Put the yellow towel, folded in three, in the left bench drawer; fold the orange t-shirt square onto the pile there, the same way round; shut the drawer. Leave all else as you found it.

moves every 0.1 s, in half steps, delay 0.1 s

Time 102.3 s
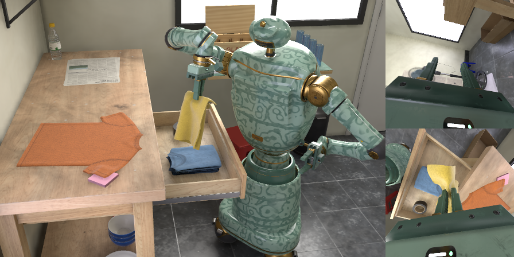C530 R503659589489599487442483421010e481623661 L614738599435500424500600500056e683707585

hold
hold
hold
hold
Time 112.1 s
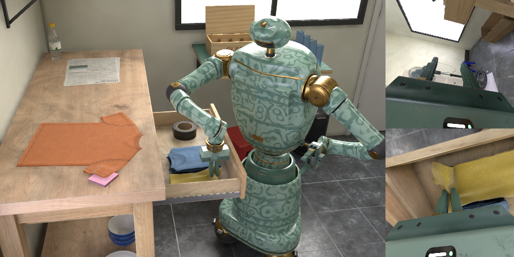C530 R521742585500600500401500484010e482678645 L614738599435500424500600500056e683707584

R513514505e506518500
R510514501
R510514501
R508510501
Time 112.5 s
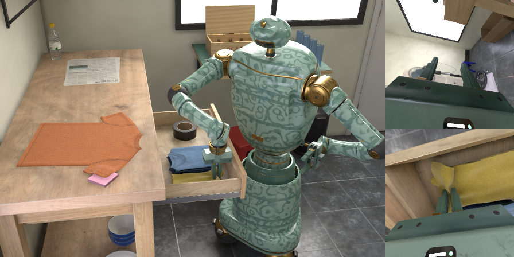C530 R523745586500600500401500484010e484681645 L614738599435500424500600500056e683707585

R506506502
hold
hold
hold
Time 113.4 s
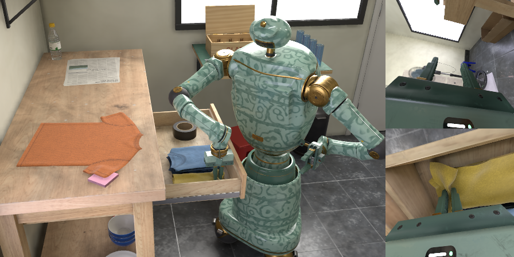C530 R525748585500600500401500484010e485682644 L614738599435500424500600500056e683707585

R501506496500502500510
R503504499500500500505
R504502501500500500500
R504500501500500500506
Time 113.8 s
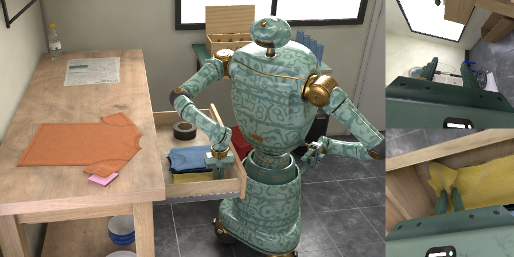C530 R525749585500600500401500484015e486683644 L614738599435500424500600500056e683707585

R504500501500500500514
hold
R502500501500500500507
R504500501
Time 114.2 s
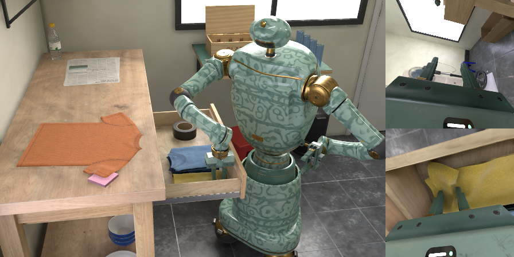C530 R526749585500600500401500484036e486683644 L614738599435500424500600500056e683707585

R504500501500500500507
R504500501
R504500501500500500508
hold
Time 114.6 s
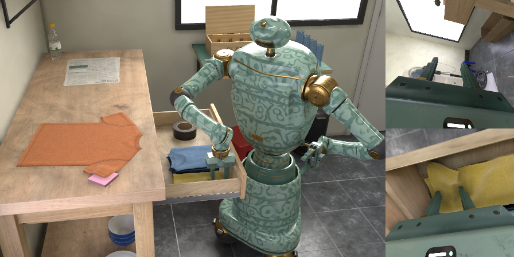C530 R526749585500600500401500484051e486683643 L614738599435500424500600500056e683707585

R502500501500500500507
hold
R502498501
R502494501
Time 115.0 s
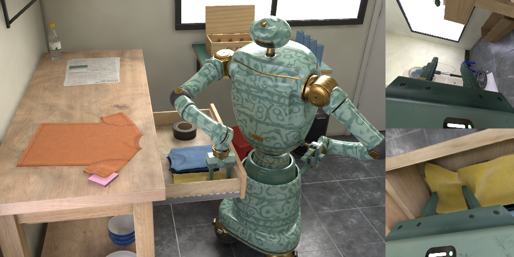C530 R527749585500600500401500484058e486683643 L614738599435500424500600500056e683707585

R502488501
R502480501
R500472500
R500468500
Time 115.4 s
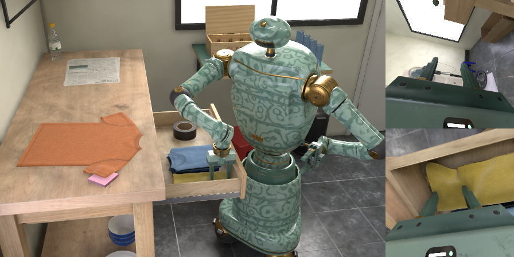C530 R527746585500600500401500484058e486682643 L614738599435500424500600500056e683707585

R502466501
R504466501
R504462501500500500497
R504460501
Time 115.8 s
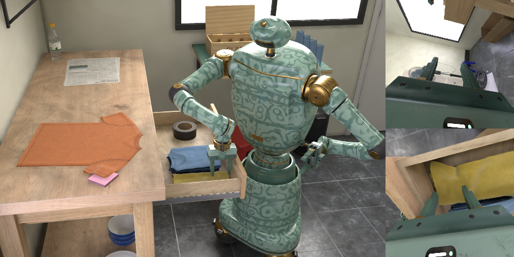C530 R527739585500600500401500484057e485678643 L614738599435500424500600500056e683707585

R506456502
R508454503
R509454503
R510456501
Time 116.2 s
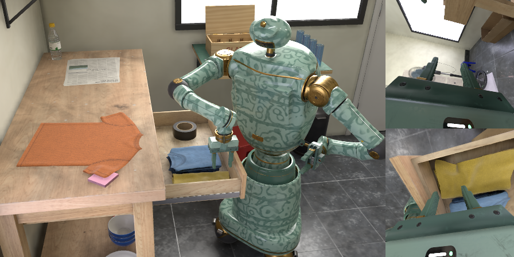C530 R529730585500600500401500485055e484672642 L614738599435500424500600500056e683707585

R508458501500500500497
R508462503
R506468502500500500497
R506478502
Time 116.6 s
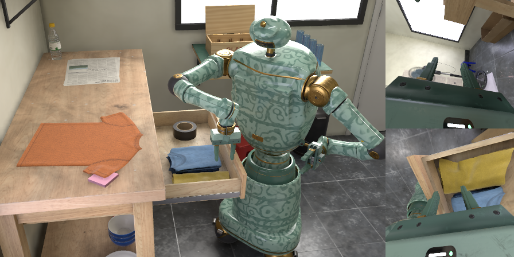C530 R530722586500600500401500484050e485667641 L614738599435500424500600500056e683707585

R504484501
hold
hold
hold
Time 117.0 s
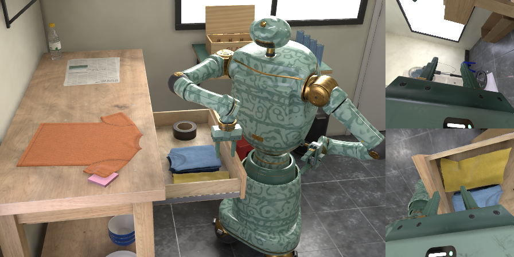C530 R531719586500600500401500484050e485665641 L614738599435500424500600500056e683707585

hold
hold
R500500500
hold
R500500500
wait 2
R501500503 L498500495
R504500508 L491500489500500500497
R506500513 L484498478
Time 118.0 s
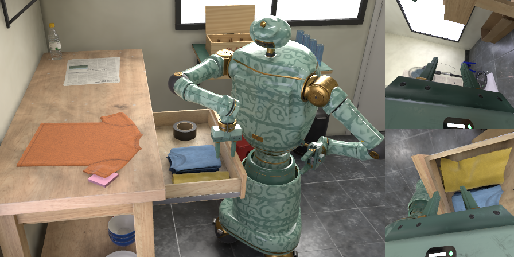C530 R531719586500600500401500485050e485665641 L613738598435500424500600500056e683706584

R509498516 L477498469
R510498520 L470500458501500498500
R512500525e494510506 L464502450
R514500528e493512508 L459500441
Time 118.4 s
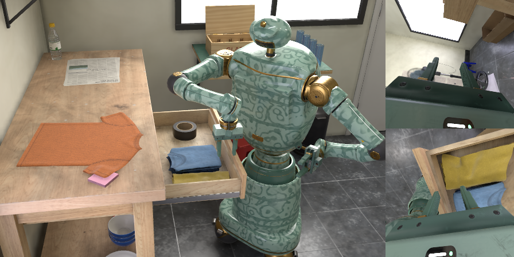C530 R533719589500600500401500485050e484665642 L608738591435501424500600501053e681705581

R515500531 L454500436503500499497
R516498533 L453500433
R517500536 L449500432
R518500534 L448500429501500498500e478486465
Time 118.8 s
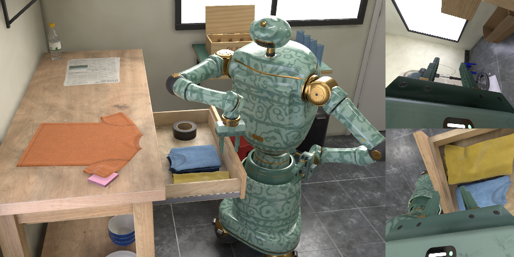C530 R536719596500600500401500485050e482667643 L598738577435501424501600501050e678702574

R517500531 L448500429503500497500e476484464
R515500531 L448500429
R513500530 L449500432503500497497
R512500527 L453500439
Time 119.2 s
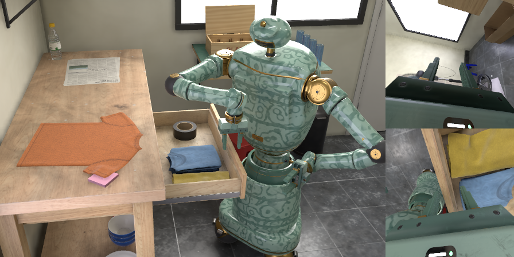C530 R539720602500600500401500485050e481668645 L587739562434503425502600503049e674699568

R511500525500500500497 L456500445503500497500
R508500520 L458500450503500497500
R504500514 L464500458503500497500
R502502511 L468498464506500494500
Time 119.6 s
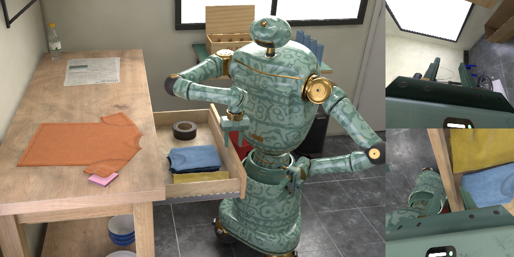C530 R541720607500600500401500485047e480669645 L578739551434506425504600504047e670699564

R501506509 L469496468509500492497e484486480
R500512506 L468490470512500489500
R500516506 L468488470515500486500
R500518506 L472484471519500483500
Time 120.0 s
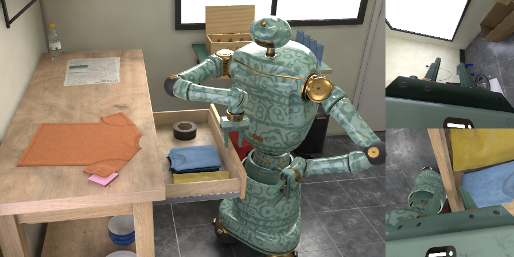C530 R541722608500600500401500485047e480670646 L571738544435515426510599511044e666696560

R500518506 L471480473519500483500
R501520504 L473480474521500482500
R501520504500500500497 L472478476524500481497
R501518504 L476478479524500481500
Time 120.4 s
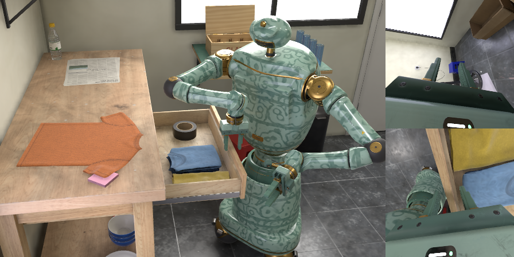C530 R541726609500600500401500485045e480672647 L565734538438533429522594525041e664691556

R499516504 L478478484521500482500
R499512502 L481482487519498483500
R501508503 L485484488515498486500
L490488492511500491500
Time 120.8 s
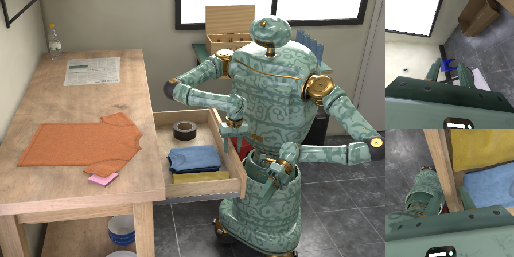C530 R541729610500600500401500485044e480674647 L561730535443551435533586538041e661687553

R502500501 L495490496508500494500
hold
L500498500
hold
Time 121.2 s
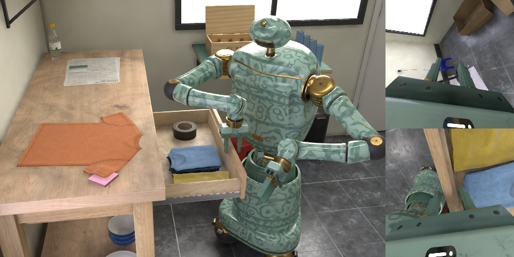C530 R541729610500600500401500485044e480675647 L560729534445556438537583542041e659685551

hold
R499498502500500500493 L499496502501500498500
R497500501500500500486 L499494502503500497500
L499488504506500496500
R498500499500500500493 L500484506507498492497
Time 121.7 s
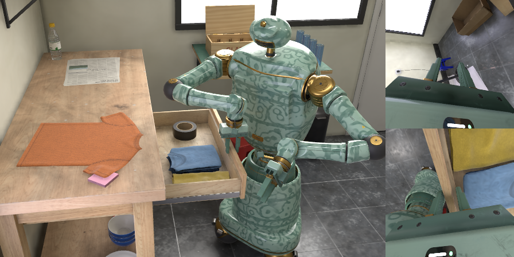C530 R541729610500600500401500485030e480675648 L560728534446558439538582543041e659685551

R498498499 L499480510510498489500
R496498501 L498476512513498487500
R492498499 L497472514515498488500
R490498499 L497470516517498487500e478472484
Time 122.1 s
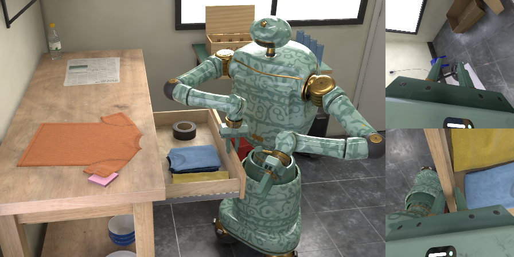C530 R541729610500600500401500485024e479675648 L560724536451566443543575550038e656683549

R484498499 L496468518518498485500e474472483
R480498497 L496468518518496485500
R473498497 L496468518519496488500
R472498497 L498466518519496488500
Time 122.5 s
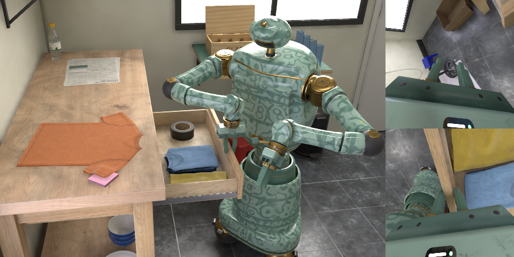C530 R538729609500600500401500485024e478674649 L559718540459577451549564559038e651678546

R466498495 L497466520518496489500
R463498496 L497468520518496489500
R460498495 L497472520515496493500
R456498493 L497474520515496494500
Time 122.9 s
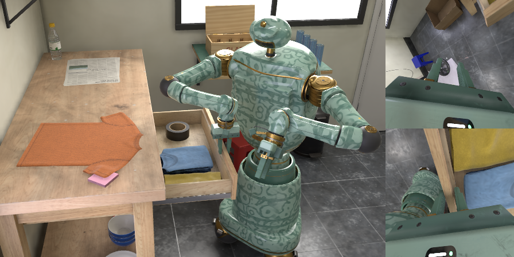C530 R531729608501600500401501485024e475673653 L559711544466586461552551568038e646673544

R452498492 L497474520514494496500
R450498491 L497476520511492498500
R450498491 L499476523511490498500
R448498493 L498476525511490498497
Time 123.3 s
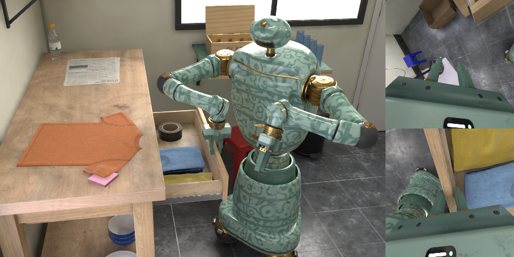C530 R522729607500600500401501485024e472672657 L558706548470590467550544575038e643669543

R446498492 L499476527511488498500
R444498491 L498476529511486498500
R444498491 L500476532512486496500
R444498491 L498476531510486495500
